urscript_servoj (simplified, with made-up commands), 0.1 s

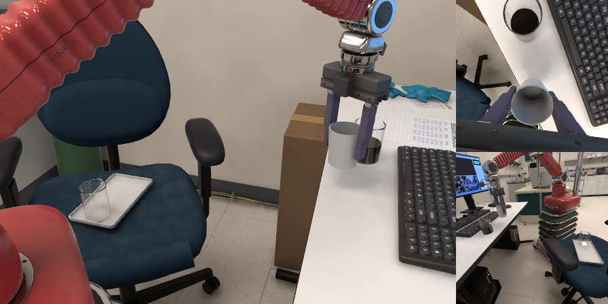R joints -7 50 64 0 66 -4, 726 85 847, -1 0 -100, 19 -98 -1, 70. Camera 147 -493 1247, 41 78 -47, 89 -46 1
servoj([-0.1175, 0.8642, 1.1245, 0.0059, 1.1592, -0.0721])
rq_move(116)

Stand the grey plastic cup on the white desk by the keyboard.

servoj([-0.0746, 0.9524, 1.0160, 0.0019, 1.1723, -0.1046])
rq_move(121)
